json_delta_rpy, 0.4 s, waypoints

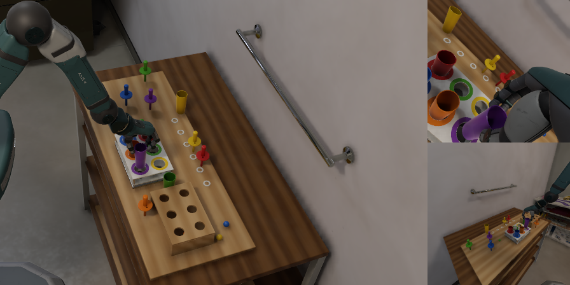R 499 188 958, 0 0 -100, 93 36 0, 31, tips 14 22 124, 24 67 125, 6 69 125. Base. Camera 488 -1052 2302, 13 68 -72, 99 -7 10

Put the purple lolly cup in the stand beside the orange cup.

{"arm": {"position": {"x": 0.2, "y": 2.2, "z": -21.3}, "rotation": {"roll": -1.3, "pitch": 0.6, "yaw": 1.5}, "grip": 0.16, "thumb": {"thumb_x": 2.0, "thumb_y": 11.0, "thumb_z": -2.0}, "index": {"index_x": -1.0, "index_y": -6.8, "index_z": -1.6}, "middle": {"middle_x": -0.1, "middle_y": -3.8, "middle_z": -1.0}}}
